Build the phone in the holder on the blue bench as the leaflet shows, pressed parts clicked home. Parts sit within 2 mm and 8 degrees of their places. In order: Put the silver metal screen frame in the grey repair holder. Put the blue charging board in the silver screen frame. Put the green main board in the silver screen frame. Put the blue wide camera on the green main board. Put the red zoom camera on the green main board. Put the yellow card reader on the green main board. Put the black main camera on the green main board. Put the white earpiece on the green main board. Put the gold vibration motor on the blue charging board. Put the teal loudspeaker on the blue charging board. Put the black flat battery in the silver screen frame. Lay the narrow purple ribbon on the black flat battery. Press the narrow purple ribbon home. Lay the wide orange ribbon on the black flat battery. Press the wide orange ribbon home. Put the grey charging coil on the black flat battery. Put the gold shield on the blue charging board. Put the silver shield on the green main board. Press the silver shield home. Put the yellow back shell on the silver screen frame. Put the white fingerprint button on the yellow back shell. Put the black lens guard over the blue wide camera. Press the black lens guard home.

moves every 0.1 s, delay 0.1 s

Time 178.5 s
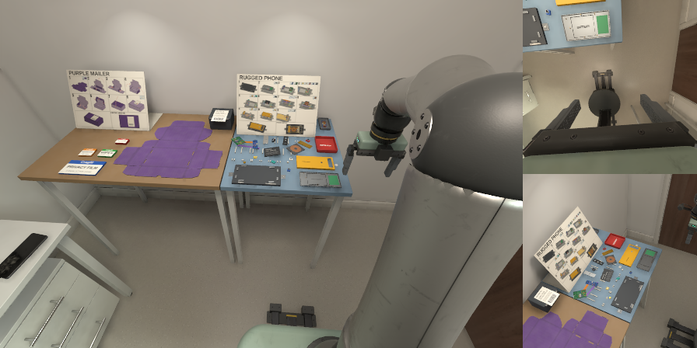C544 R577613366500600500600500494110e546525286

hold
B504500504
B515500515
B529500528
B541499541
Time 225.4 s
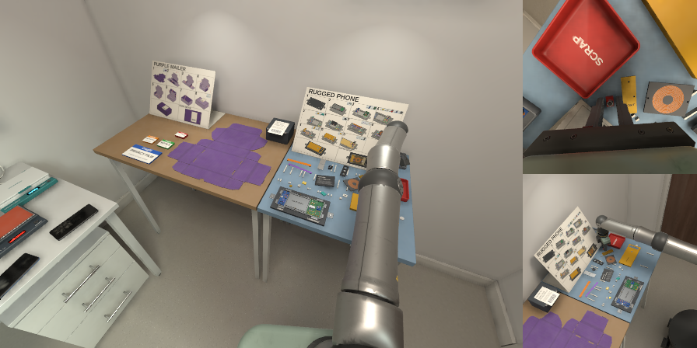C544 R622671421500600500412500453022e576603343

hold
hold
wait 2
R500497500
R500494500
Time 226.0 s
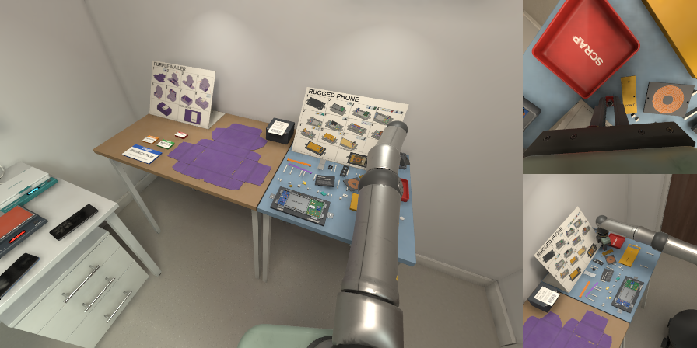C544 R622671421500600500412500453013e576603343

R500490500
R500487500
R500486500
R500488500
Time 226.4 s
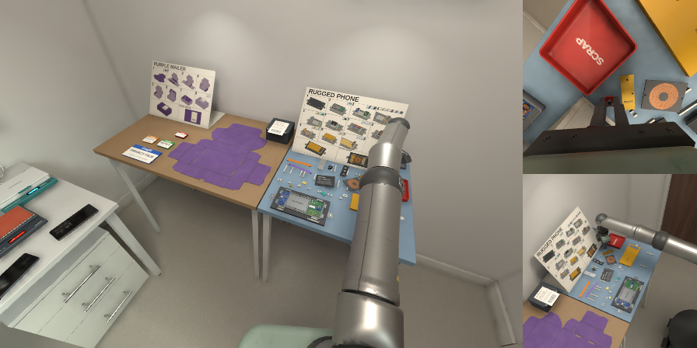C544 R622666421500600500412500453013e576600343

R500493500
hold
hold
R491496493500492500500
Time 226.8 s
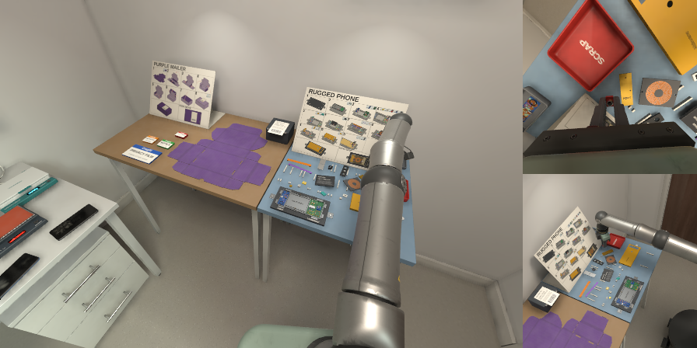C544 R622664421500600500412500453013e576600343

R481492486500482500500
R472490481500476499500
R470495478500472499500
R465496475500468500500e464456489
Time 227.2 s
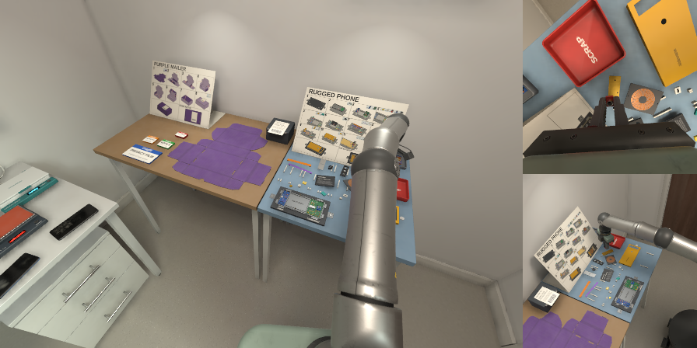C544 R613661414500600500429501429013e560579341

R462497472499466500500
R461498470499463500500
R459498470499462500500
R457498469499461500500
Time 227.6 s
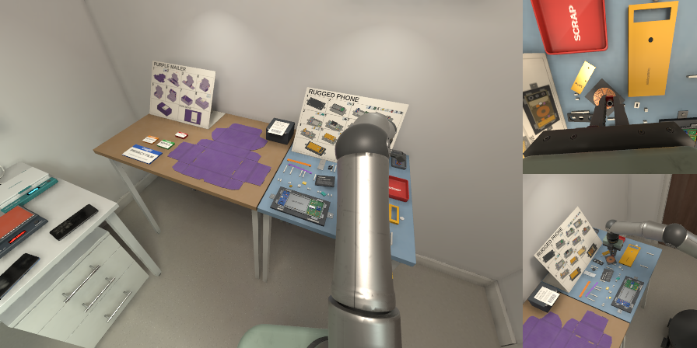C544 R596660401500600501477501403013e547560333

R457500469499460500500
R458501469500460500500
R458501470500461500500
R459501471499463500500
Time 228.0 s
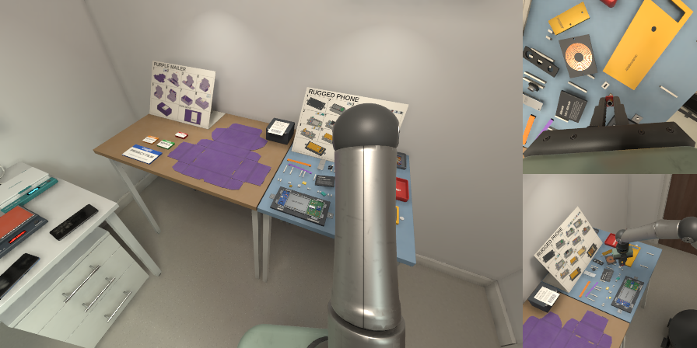C544 R577660387500600501538501407013e541546321

R462502472499464500500
R465503474500467500500
R468504477500471500500
R473507481499475500500
